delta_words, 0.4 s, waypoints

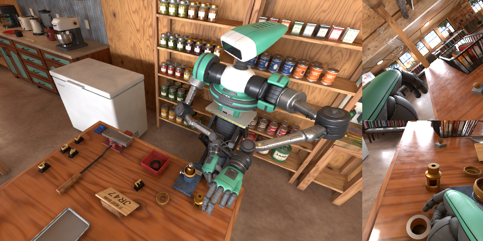R 219 768 484, 40 79 -47, -76 0 -64, 47, tips 15 4 124, 15 89 125, 6 44 74, -10 40 66, -21 39 59. L 123 552 271, -34 81 -47, 49 58 65, 46, tips 15 -16 124, 24 -77 125, 6 -77 125, -10 -40 66, -22 -39 59. Base. Camera 794, 4 62 78, 100 -6 0

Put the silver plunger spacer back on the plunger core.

R down 1 close 14t499511500i500489500m500500500r500500500l500500500 L right 0 close 1t500500500i500500500r500500500 B500500500
